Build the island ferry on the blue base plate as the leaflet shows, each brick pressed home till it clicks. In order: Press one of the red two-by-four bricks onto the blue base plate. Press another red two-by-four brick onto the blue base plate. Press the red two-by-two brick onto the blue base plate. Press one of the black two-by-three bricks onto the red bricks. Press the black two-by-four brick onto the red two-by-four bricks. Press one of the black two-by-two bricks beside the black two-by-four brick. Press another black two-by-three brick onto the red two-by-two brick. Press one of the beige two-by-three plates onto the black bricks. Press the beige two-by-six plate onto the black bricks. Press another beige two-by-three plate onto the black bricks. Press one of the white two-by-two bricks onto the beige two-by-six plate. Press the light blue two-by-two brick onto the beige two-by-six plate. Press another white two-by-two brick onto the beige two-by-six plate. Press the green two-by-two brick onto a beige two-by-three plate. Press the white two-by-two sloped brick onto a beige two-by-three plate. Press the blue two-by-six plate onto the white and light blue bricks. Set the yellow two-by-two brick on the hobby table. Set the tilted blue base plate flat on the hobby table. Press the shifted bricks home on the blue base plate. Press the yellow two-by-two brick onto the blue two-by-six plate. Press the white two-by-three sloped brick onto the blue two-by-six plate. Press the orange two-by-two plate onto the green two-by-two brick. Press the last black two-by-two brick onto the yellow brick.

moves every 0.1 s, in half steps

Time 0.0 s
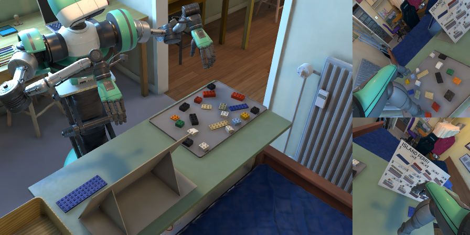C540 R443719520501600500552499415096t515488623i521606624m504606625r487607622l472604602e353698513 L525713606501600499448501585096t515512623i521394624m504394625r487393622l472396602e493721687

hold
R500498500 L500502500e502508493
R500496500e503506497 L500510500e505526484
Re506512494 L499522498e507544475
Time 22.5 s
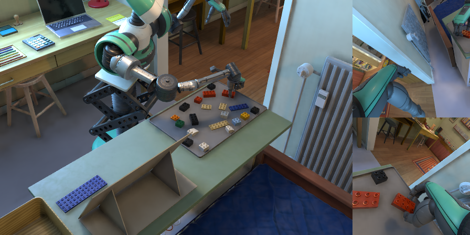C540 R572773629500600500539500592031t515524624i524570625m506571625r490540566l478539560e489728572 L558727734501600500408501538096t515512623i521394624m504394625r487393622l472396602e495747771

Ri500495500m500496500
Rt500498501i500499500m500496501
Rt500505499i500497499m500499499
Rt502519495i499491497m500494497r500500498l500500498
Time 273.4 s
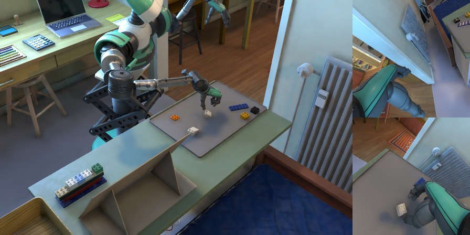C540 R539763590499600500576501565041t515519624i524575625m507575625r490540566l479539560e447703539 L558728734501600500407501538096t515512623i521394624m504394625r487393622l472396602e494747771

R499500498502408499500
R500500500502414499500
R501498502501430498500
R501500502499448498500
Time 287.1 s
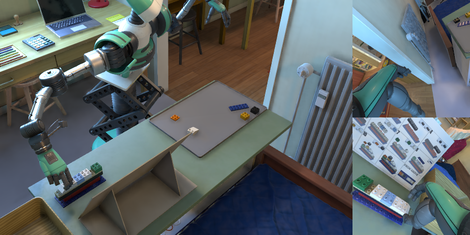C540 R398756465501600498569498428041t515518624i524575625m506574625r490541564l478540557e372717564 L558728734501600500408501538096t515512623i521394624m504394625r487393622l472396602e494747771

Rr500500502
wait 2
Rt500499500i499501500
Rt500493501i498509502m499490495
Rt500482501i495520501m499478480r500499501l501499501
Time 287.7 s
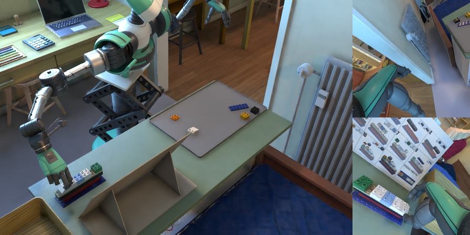C540 R398756465501600499569498428042t515518625i523577626m506572625r490541565l478540559e372717564 L558728734501600500408501538096t515512623i521394624m504394625r487393622l472396602e494747771

Rt500474499i495525499m499471461
Rt501475498i494522497m500480456
Ri498513497m501492473
Ri497505499m501499488
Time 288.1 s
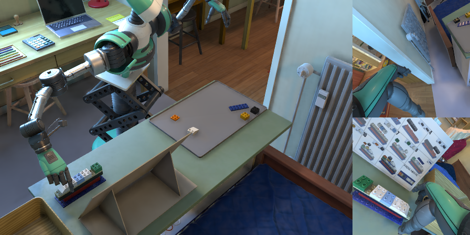C540 R398756465501600499569498428070t515490623i517605624m506544579r490540566l479539560e372717564 L558728734501600500408501538096t515512623i521394624m504394625r487393622l472396602e494747771

Rm501500495
Ri498500500
Rm500500498
R505494503t500511501i500496501
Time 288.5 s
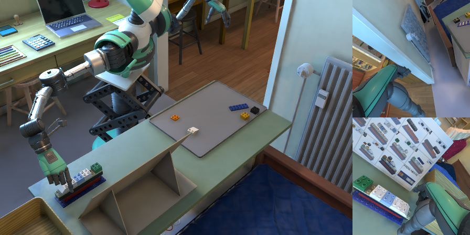C540 R398756465501600499569498428072t516487623i515605624m506544574r490540566l479539560e372717564 L558728734501600500408501538096t515512623i521394624m504394625r487393622l472396602e494747771

R513484509t500516501i500489501
R530482522t500515499i500489501
R551488537t500512493i500488496
R572494549t500512486i500488489
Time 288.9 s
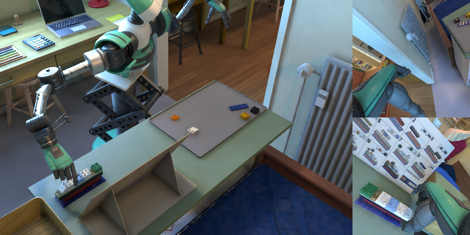C540 R405753470501600498569498428048t516505622i515592625m506544574r490540566l479539560e369716567 L558728734501600500408501538096t515512623i521394624m504394625r487393622l472396602e494747771

R585500558t500511485i500486483
R590502560502502499500t501510488i501489486
R590504562502504499500t501512494i501490492e489498518
R590504562499506498500t501508498i502490498 L500500500
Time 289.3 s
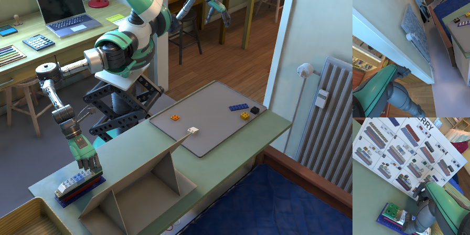C540 R423753482501600499568499427026t517519607i516575608m506544574r490540566l479539560e365715572 L558728734501600500408501538096t515512623i521394624m504394625r487393622l472396602e494747771

R590504560499508498500i500495500
R590504560502508499500t500501500i501495500
R590504562502508499500t500499500e507488488
R590504562502508499500t500499500e509492483
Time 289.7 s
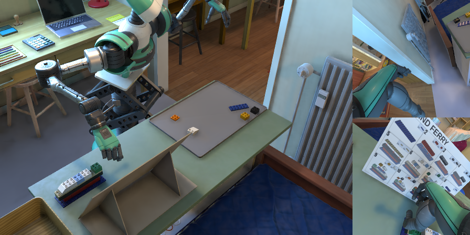C540 R443754496501600499564498423017t517524607i517568608m506544574r490540566l479539560e365712572 L558728734501600500407501538096t515512623i521394624m504394625r487393622l472396602e494747771

R590504560500508500500t500503500i500499500e515492474
R590504560500508500500t500504499i500495499m500500499r500500499l500500499e523492466
R590504562502508499500t500502500i499500500m500499500r499500500l500501500e531494457
R590504562502508499500t500503499i500497499m500500499e539496450
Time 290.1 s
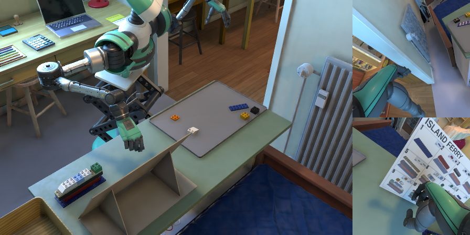C540 R462755509501600499559499419013t517526606i518565607m506544574r490540566l479539559e370710565 L558728734501600500407501538096t515512623i521394624m504394625r487393622l472396602e494747771

R590504560500508500500t500500501i499502500m500500501l500500501e546496446
R588504561500510500500i500501500e559498440
R588504563502510499500r501500500e569498439
R589502565502508499500e579498438
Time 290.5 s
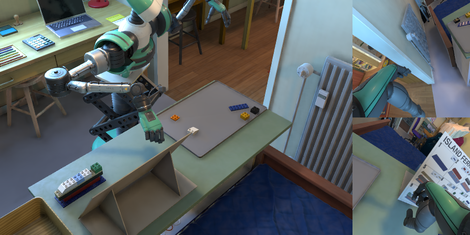C540 R482755522501600499553499415013t517527607i517567607m506543575r490540566l479539560e383709552 L558727734501600500408501538096t515512623i521394624m504394625r487393622l472396602e494747771

R586508568500508500500
R587502565499508498500t500500499
R584508569500508500500
R582506569500508500500
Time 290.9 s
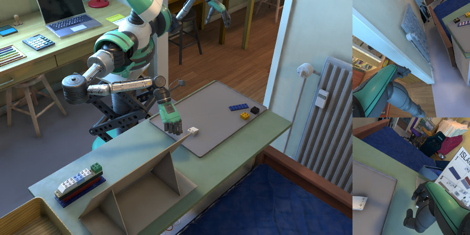C540 R500757537501600499548499412013t517527606i517567607m506543575r491540566l479539560e404710541 L558728734501600500408501538096t515512623i521394624m504394625r487393622l472396602e494747771

R582506571500508500500
R582506571500508500500
R580506572500508500500e626500495
R581506574502508499500
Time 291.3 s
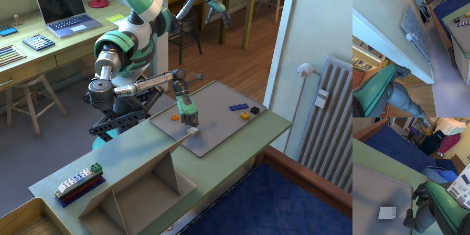C540 R518759552500600499542499409013t517527606i517567607m506543575r491540566l479539560e430711537 L558728734501600500408501538096t515512623i521394624m504394625r487393622l472396602e494747771

R581504574502508499500
R581508574500508500500
R580506572500508500500e614504538
R580506572500508500500e608500546
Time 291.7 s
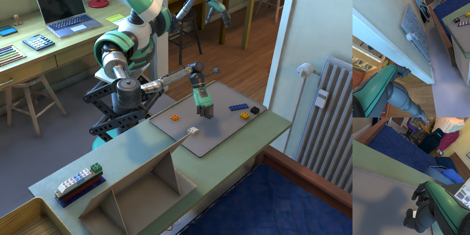C540 R536760568500600500536500407013t517527606i517567607m506543575r491540566l479539560e456712542 L558728734501600500407501538096t515512623i521394624m504394625r487393622l472396602e494747771

R579504574500508500500e602502554
R579506574499506498500e597506562
R581506574499506498500e588504569
R581506574
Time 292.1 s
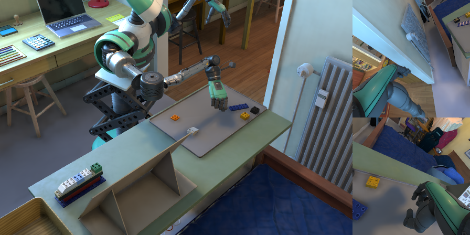C540 R553761583500600500531500405013t517527606i517567607m506543575r491540566l479539560e477713556 L558728734501600500407501538096t515512623i521394624m504394625r487393622l472396602e494747771

R580506572502502499500
R575508569501502498500
R570508564
R561510555
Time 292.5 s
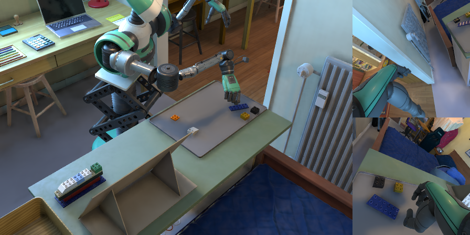C540 R570763598500600500529500404013t517527606i517567607m506543575r491540566l479539560e492714574 L558728734501600500408501538096t515512623i521394624m504394625r487393622l472396602e494747771

R549512544e533498567
R534516529
R517518514
R505518503
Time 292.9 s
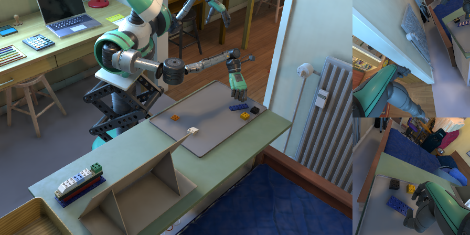C540 R577766605500600500530500405013t517527606i517567607m506543575r491540566l479539560e497715585 L558728734501600500408501538096t515512623i521394624m504394625r487393622l472396602e494747771

hold
hold
hold
hold
hold
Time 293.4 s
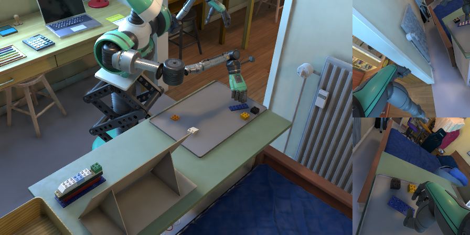C540 R578767605500600500530500405013t517527606i517567607m506543575r491540566l479539560e497715585 L558728734501600500408501538096t515512623i521394624m504394625r487393622l472396602e494747771

R502514499
R504530499
R504542499
R504542499
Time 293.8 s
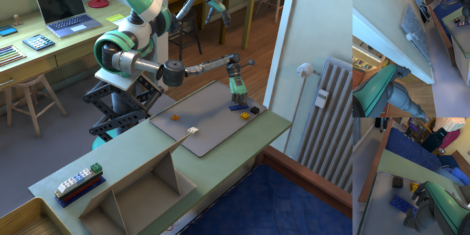C540 R578773605500600500530500405013t517527606i517567607m506543575r491540566l479539560e497718586 L558728734501600500408501538096t515512623i521394624m504394625r487393622l472396602e494747771

R502534499
R500522500
R498510499498500501500
hold
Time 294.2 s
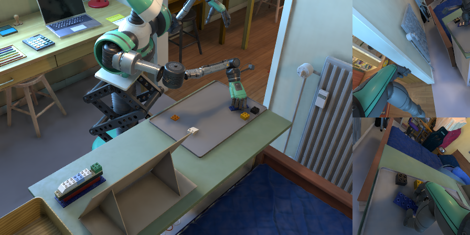C540 R579778605500600500530500405013t517527606i517567607m506543575r491540566l479539560e497721587 L558728734501600500408501538096t515512623i521394624m504394625r487393622l472396602e494747771

R500500500
hold
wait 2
R499498498502502499500t500502500i500498500
Rt500504500i500496500
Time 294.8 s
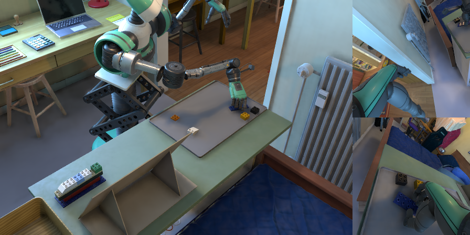C540 R579778605500600500529500404013t517527606i517567607m506543575r491540566l479539560e497721587 L558728734501600500408501538096t515512623i521394624m504394625r487393622l472396602e494747771

R499498498500500500500
Rt500504500i500496500
Ri500496500
Ri500495500
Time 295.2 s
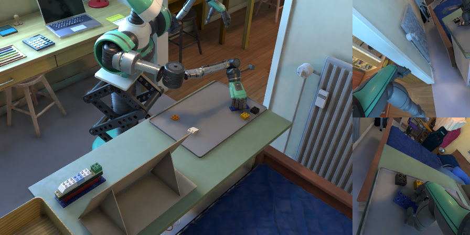C540 R579778605500600500529500404007t517531606i518563608m506543575r491540566l479539560e497721587 L558728734501600500408501538096t515512623i521394624m504394625r487393622l472396602e494747771

Rt500499499i500498499m500500499l500500499
Rt501502498i501497498m500500497r500500498l500500497
Rt501503498i501497498r500500497l501500497
Rt501505498i501495498m500500497
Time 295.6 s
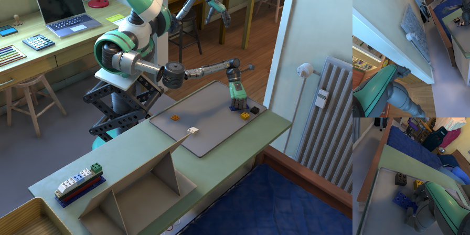C540 R579778605500600500529500404007t518530606i518562608m506544572r491540564l479539558e497721587 L558728734501600500408501538096t515512623i521394624m504394625r487393622l472396602e494747771

Rm500500497r500500497l501501497
Rm500500497r500500497
Rm500500497
R500496500t500504498m500500497r499500497l500500498
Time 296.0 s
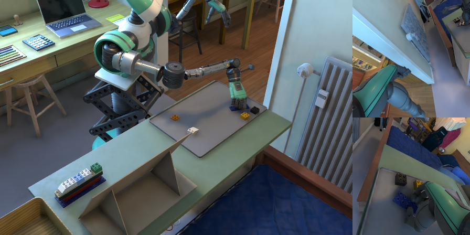C540 R579778605500600500529500404007t518531606i518562608m506544569r491540561l479540555e497721587 L558728734501600500408501538096t515512623i521394624m504394625r487393622l472396602e494747771

R500482500
R497464497m500500497r500500497l500500498
R480448483e491472465
R462442466m500500497r500501498l500501498e479468439
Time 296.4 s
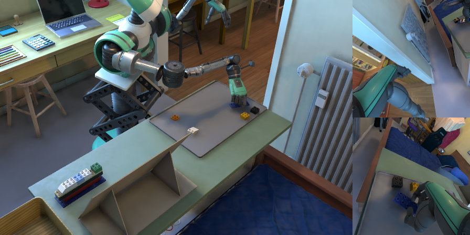C540 R577771603500600500529500404007t518531606i518562608m506544565r490540558l479540553e496717583 L558728734501600500408501538096t515512623i521394624m504394625r487393622l472396602e494747771

R440452447e462476416
R425468433501498502500e445486404
R417480427501496502500m500501499r500501499l500501499e432492402
R415486426501494502500e423494406
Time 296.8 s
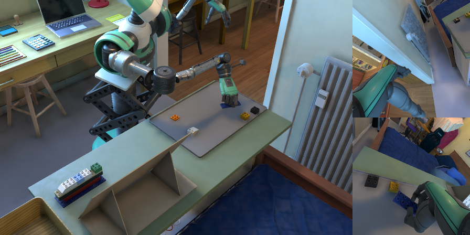C540 R562764590500600500531500405007t518531606i518562608m506544563r490541557l478541551e485714564 L558728734501600500408501538096t515512623i521394624m504394625r487393622l472396602e494747771

R415490426501492502500e415494415
R414490424501490502500r499502499e407494422
R414490424500490500500e401492430
R415492426500492500500
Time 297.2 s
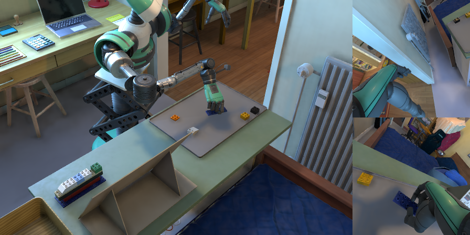C540 R544762574501600500537500407008t518531606i518562608m506545563r490543556l478542551e465712547 L558728734501600500408501538096t515512623i521394624m504394625r487393622l472396602e494747771

R416490425501492502500
R417490427501490502500
R417490427499490502500
R416490425499490502500
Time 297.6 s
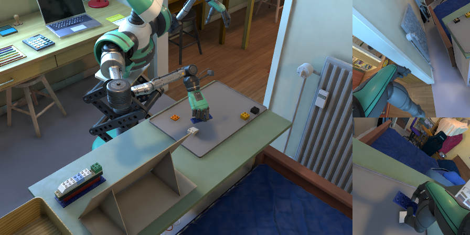C540 R526760558500600500544499410008t518531606i518562608m506545563r490543556l478542551e441712538 L558728734501600500408501538096t515512623i521394624m504394625r487393622l472396602e494747771

R416492425500492500500
R415492428500492500500
R414492430501490502500
R414492430501490502500
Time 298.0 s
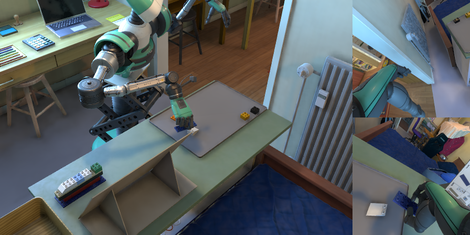C540 R508758543500600500550500414008t518531606i518562608m506545563r490543556l478542551e413710538 L558728734501600500408501538096t515512623i521394624m504394625r487393622l472396602e494747771

R414490430500492500500
R410490431500492500500e385498548
R409492434500490500500
R409492436500490500500
